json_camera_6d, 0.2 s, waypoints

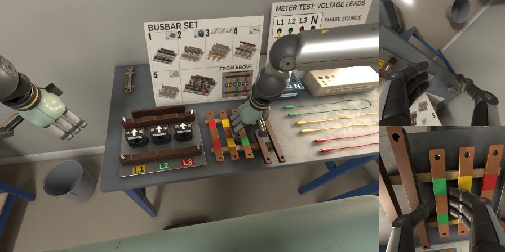R 190 18 657, -7 56 82, -99 6 -13, 29, tips 0 -24 144, 23 23 147, 0 23 146, -23 23 146. L -341 -18 516, -9 26 96, -74 -67 11, 54, tips 0 37 145, 23 -35 147, 0 -35 147, -23 -35 147. Base. Head -9 56. Camera 592, 0 -56 -83
{"right": {"position": [0.190, 0.018, 0.657], "rotation": [0.120, 0.824, -0.554, -0.990, 0.060, -0.125], "gripper": 0.029, "thumb": [0.000, -0.024, 0.144], "index": [0.023, 0.023, 0.147], "middle": [0.000, 0.023, 0.146], "ring": [-0.023, 0.023, 0.146]}, "left": {"position": [-0.341, -0.018, 0.516], "rotation": [-0.670, 0.698, -0.254, -0.737, -0.667, 0.111], "gripper": 0.054, "thumb": [0.000, 0.037, 0.145], "index": [0.023, -0.035, 0.147], "middle": [0.000, -0.035, 0.147], "ring": [-0.023, -0.035, 0.147]}, "base": [0.000, 0.000, 0.000], "head": [-0.156, 0.976]}

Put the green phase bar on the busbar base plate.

{"right": {"position": [0.190, 0.022, 0.664], "rotation": [0.121, 0.824, -0.553, -0.990, 0.061, -0.126], "gripper": 0.029, "thumb": [0.000, -0.024, 0.145], "index": [0.023, 0.022, 0.146], "middle": [0.000, 0.023, 0.146], "ring": [-0.023, 0.022, 0.146]}, "left": {"position": [-0.341, -0.018, 0.516], "rotation": [-0.670, 0.698, -0.254, -0.737, -0.667, 0.111], "gripper": 0.054, "thumb": [0.000, 0.037, 0.145], "index": [0.023, -0.035, 0.146], "middle": [0.000, -0.035, 0.146], "ring": [-0.023, -0.035, 0.146]}, "base": [0.000, 0.000, 0.000], "head": [-0.154, 0.976]}
